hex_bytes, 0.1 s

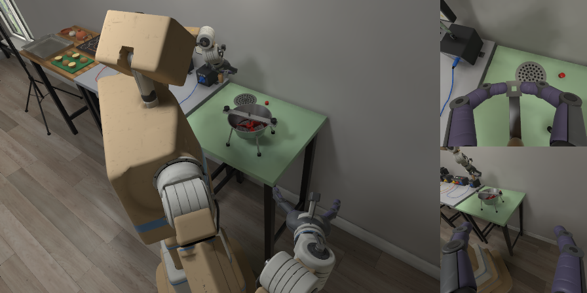R 143 658 464, 16 41 90, 97 12 -23, 126, tips 0 -74 146, 0 74 147. L -55 844 1359, 21 78 58, 94 0 -35, 16, tips 0 17 129, 0 -16 130. Base. Camera 1046, -7 70 71, 99 10 0

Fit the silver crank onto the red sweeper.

8008008008008008000008008008008008008007558CF78578780489CFD5800800800800800800800800800
